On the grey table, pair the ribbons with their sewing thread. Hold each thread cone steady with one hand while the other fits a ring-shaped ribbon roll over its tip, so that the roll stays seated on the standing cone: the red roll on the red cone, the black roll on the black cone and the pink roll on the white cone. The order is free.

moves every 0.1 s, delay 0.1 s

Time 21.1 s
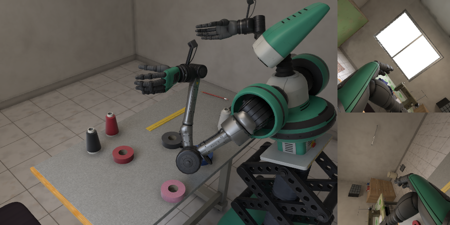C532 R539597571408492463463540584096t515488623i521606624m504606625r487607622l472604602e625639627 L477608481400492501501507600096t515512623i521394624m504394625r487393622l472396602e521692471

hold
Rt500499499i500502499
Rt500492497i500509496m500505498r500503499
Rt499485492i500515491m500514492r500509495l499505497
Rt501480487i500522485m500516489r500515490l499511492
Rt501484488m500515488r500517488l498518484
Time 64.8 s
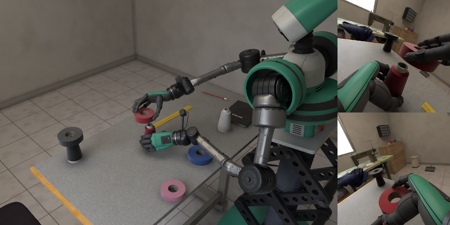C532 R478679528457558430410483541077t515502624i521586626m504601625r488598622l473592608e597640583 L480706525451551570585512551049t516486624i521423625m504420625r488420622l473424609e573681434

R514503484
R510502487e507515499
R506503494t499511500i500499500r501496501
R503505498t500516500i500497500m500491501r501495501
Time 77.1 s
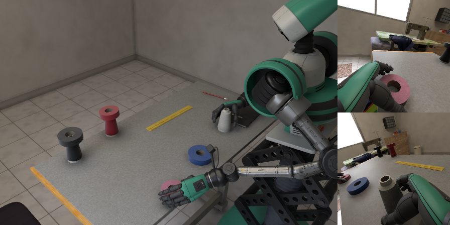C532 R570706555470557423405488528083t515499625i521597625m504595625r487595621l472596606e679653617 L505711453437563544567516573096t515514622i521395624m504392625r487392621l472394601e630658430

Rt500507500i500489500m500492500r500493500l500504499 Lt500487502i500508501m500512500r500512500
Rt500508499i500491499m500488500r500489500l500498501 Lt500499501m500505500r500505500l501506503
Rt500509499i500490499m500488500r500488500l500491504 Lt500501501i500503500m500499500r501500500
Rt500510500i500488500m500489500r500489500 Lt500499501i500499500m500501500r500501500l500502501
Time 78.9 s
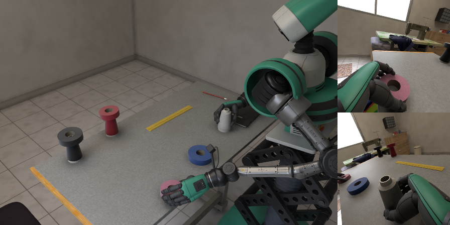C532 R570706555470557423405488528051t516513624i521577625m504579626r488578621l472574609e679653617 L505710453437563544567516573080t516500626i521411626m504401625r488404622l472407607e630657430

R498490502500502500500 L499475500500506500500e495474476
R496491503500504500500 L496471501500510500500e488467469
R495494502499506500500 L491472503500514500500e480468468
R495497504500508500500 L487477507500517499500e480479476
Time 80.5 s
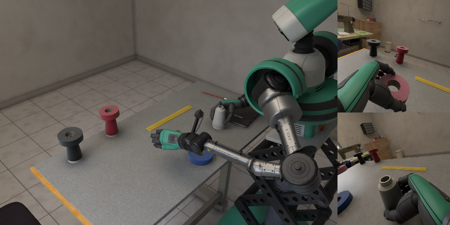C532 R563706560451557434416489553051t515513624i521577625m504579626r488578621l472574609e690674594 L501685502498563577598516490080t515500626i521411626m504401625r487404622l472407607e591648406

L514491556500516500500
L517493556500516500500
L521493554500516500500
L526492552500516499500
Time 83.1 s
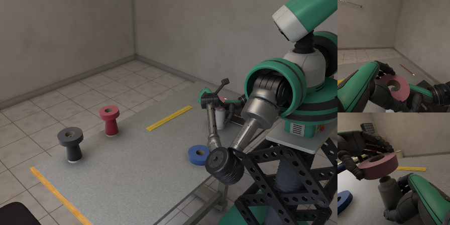C532 R563706560451557434416489553051t515513624i521577625m504579626r487578621l472574609e691674593 L557678561557564552558515420079t515500626i521411626m504401625r487404622l472406607e545665431

L513501501
L508503501
L503505500
L500506500
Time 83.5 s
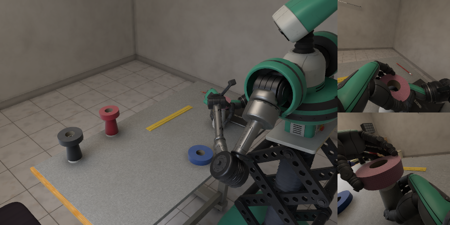C532 R563706560451557434416489553051t515513624i521577625m504579626r487578621l472574609e690674593 L563680561556564553557516420079t516501626i521411626m504401626r487405621l472408608e549669432

L500507500t498483501r501504500
Rt499521496m501492498r501498500 L500507500
L500507500
L500507500
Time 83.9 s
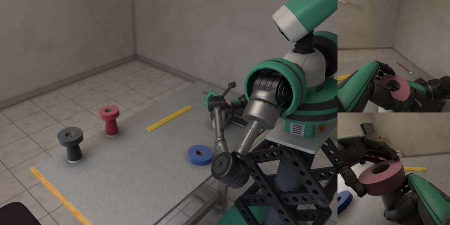C532 R563706560451557434416489553051t515513624i521577625m504579626r487578621l472574609e691674593 L563682561556564553557516420079t516501626i521411626m504401626r487405621l472408608e550669432

L500506500
L500503500
L500501500
hold
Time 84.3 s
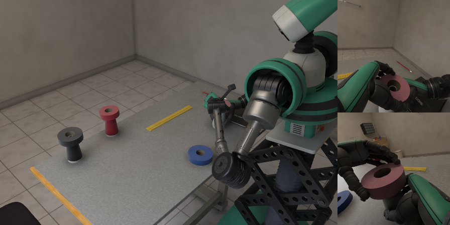C532 R563706560451557434416489553051t515513624i521577625m504579625r488578621l472574609e691674593 L563685561556564553557516420080t516501625i521411626m504401625r487405621l472408608e550669432

hold
L500501500t499492501i500503500m500504500r500502500
Lt499500500i499500500m500501500r499500500
Lt500501500i500499500m500499500r500499500l500499500
Lt500501500i500498500m500498500r500498500l500498499
Lt499502500i500497500m500498500r500498500l500497499
Lt499502500i500496500m500497500r500497500l500496498
Lt499509497i500486498m500492498r500489500l500493497
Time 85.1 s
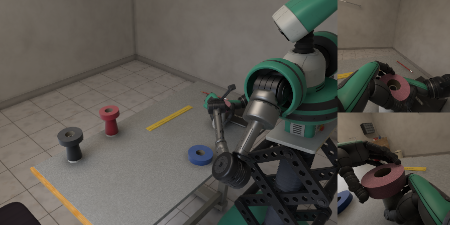C532 R563706560451557434416489553051t515513624i521577625m504579625r488578621l472574609e691674593 L563685561556564553557516420085t516504625i521409626m504398625r487403621l473407608e550669431

Li500488498l500492496
Lt500507498i500489498m500496500l500492496
Lt500504499
Li500497499l499496498
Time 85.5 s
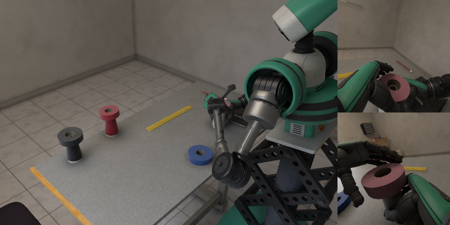C532 R563706560451557434416489553051t515513624i521577625m504579625r488578621l472574609e691674593 L563685561556564553557516420096t515512623i521394624m504391624r487392621l473400604e550669431

Lm500501500l499496497
Rt500511499i500495499m500496499r500499500 L499496500l499496497
Rt500499500i500499500m500499500r500499500 L498490499
Ri500501500m500501500r500501500l500501500 L495483499
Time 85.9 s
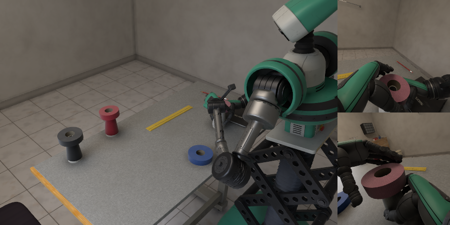C532 R563706560451557434416489553051t515512624i521577625m504580625r488579621l472574609e691674593 L563684561556563553557516420096t515513623i521396625m504392625r487392621l473398603e550669432

Rt500499500i500502500m500502500r500502500l500502500 L490478500
Rt500499500i500502500m500502500r500503500l500503500 L482475499
Rt500498500i500503500m500503500r500503500l500504500 L472476494
R500500500t499492500i500509500m500508500r500508500l500512500 L463479490
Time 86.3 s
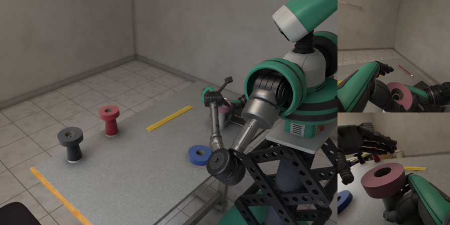C532 R564706560451557434416489553056t516510624i521580625m504582625r488581621l472577609e691674593 L558675561556564553557516420096t515513623i521396625m504392625r487392621l473398603e546666432

Rt499488500i500514500m500513500r500513500l500517498 L455484487
R501499502t500488500i500514500m500512500r500513500l500516497 L455487481e487458482
R503498506t500493500r500509500 L462488472e507476478
R507497510l500504498 L472489464e527500477
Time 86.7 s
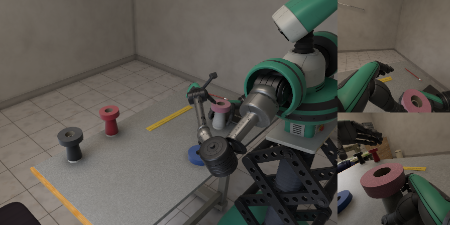C532 R564706561451557434416489553082t515498624i521595625m504595625r488595622l472595607e691674594 L540668554556564553558516420096t515513623i521396625m504392625r487392621l473398603e538650426

R510495514 L479490461
R514493518 L483492464499501500500
R519489521 L484494474
R524485520 L486496484
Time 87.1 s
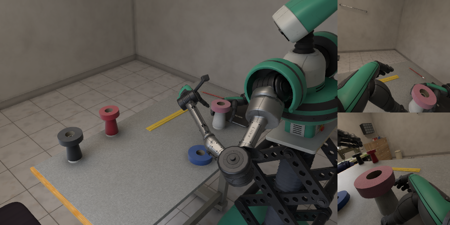C532 R568704567451557434416489553085t515497624i521596625m504596625r488597622l473594607e694668599 L531664540556564553557517420096t515513623i521396625m504392625r487392621l473398603e550653418

R531478515500500500500
R533474514 L498500497
R528472520
R521475525500499500500
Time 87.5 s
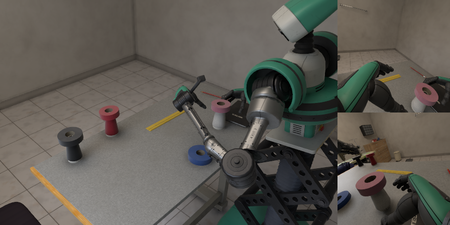C532 R581695574451557435416489554085t515497624i521596625m504596625r488597622l473594607e703651605 L529663537556564553557516420096t515513623i521396625m504392625r487392621l473398603e552654418

R515482523
R513490517
R512493513
R513493512
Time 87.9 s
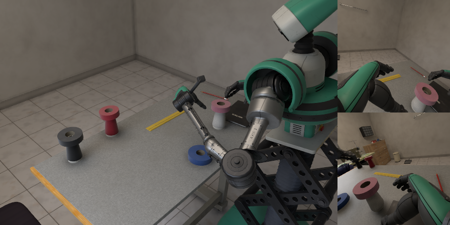C532 R587689582451558435416489554085t515497624i521596625m504596625r488597622l473594607e706630611 L529664537556564553557516419096t515513623i521396625m504392625r487392621l473398603e552654417

R515493511
R522493507e511475492
R528492502e513469488
R528491499
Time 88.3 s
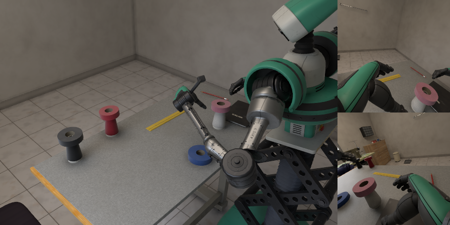C532 R593686586451558434416489553085t515497624i521596625m504596625r488597622l473594607e708620610 L529664537556564553557516419096t515513623i521396625m504392625r487392621l473398603e552654417

R523495497
R511498497
hold
hold
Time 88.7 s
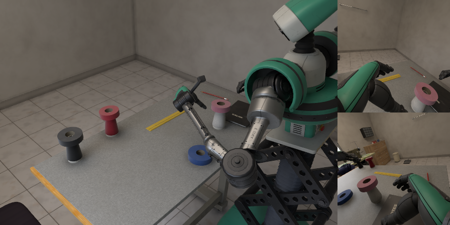C532 R601684586451557435416489553085t515497624i521596625m504596625r488597622l473594607e712611606 L529664537556564553557516419096t515513623i521396625m504392625r487392621l473398603e552654417

hold
hold
hold
hold
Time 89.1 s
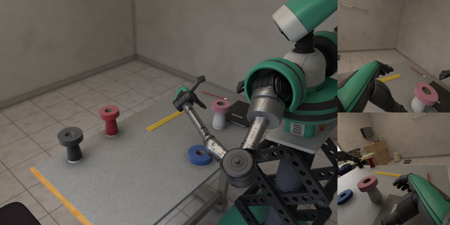C532 R601684585451557434416489553085t515497624i521596625m504596625r488597622l473594607e712611606 L529664537556564553557516419096t515513623i521396625m504392625r487392621l473398603e552654417

hold
hold
hold
hold
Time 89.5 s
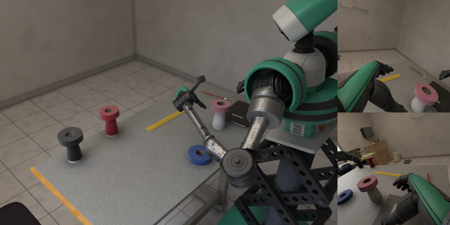C532 R601684586451557434416489553085t515497624i521596625m504596625r488597622l473594607e712611606 L529664537556564553557516419096t515513623i521396625m504392625r487392621l473398603e552654417

done
